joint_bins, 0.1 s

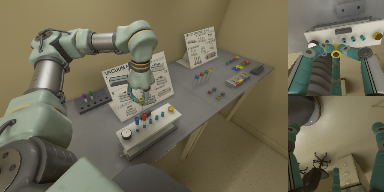R joints 163 66 -128 102 -122 152 -129, 334 -430 441, 0 0 -100, 14 -99 0, 142, tips 0 -84 145, 73 42 146, -72 42 146. L joints 103 58 -88 125 -118 121 28, 385 269 249, 0 1 -100, 100 2 0, 8, tips 0 12 145, 11 -6 145, -10 -6 146. Torso joints 420. Base. Head 35 42. Camera 93 48 611, 60 43 -68, 58 -82 0

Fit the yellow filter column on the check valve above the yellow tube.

128 128 128 128 128 128 128 255 128 128 128 128 128 128 128 128 128 123 124 128 128 125 125 134 12 128 128 128 128 128 128 128 128 128 128 128 128 128 128 128
